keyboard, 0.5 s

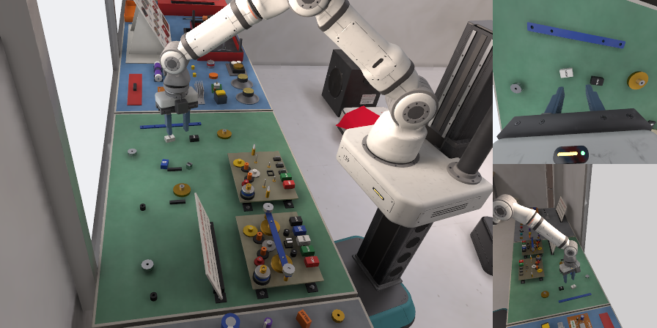R -135 673 967, 2 100 0, 87 -2 49, 41. Base. Camera 730, 7 63 77, 99 -10 0

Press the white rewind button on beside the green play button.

> a24 f13 w12 q1
